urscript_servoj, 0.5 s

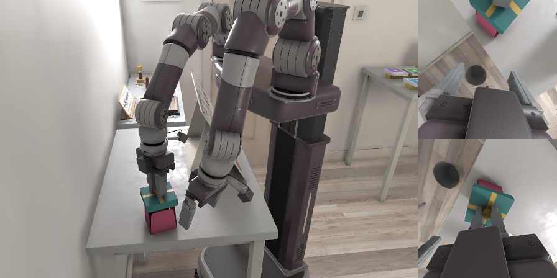R joints -42 69 13 50 0 48 16, 457 175 116, 0 0 -100, 45 -89 0, 19. L joints 30 23 61 77 43 26 -133, 391 305 118, 14 -26 -95, -89 -46 0, 94. Torso joints 824. Base. Camera 636 896 663, -37 -80 -47, -91 41 1
servoj([-0.7412, 1.1977, 0.2290, 0.8683, 0.0024, 0.8430, 0.2727]) # right
rq_move(204) # right
servoj([0.5255, 0.4011, 1.0586, 1.3507, 0.7514, 0.4497, -2.3215]) # left
rq_move(0) # left
set_torso([0.824])
set_base([0.000, 0.000, 0.0000])

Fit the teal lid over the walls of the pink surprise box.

servoj([-0.7416, 1.2075, 0.2246, 0.8566, 0.0080, 0.8440, 0.2729]) # right
rq_move(211) # right
servoj([0.5260, 0.4020, 1.0581, 1.3501, 0.7511, 0.4508, -2.3216]) # left
